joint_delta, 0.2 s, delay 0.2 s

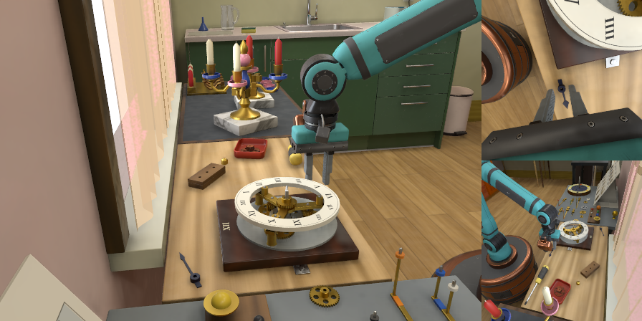R joints -9 -1 119 0 62 79, 596 89 29, 0 0 -100, 94 35 0, 28. Camera 548 897 417, 24 -89 -39, -97 -25 -3

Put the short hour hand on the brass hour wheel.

R500506510500484500500
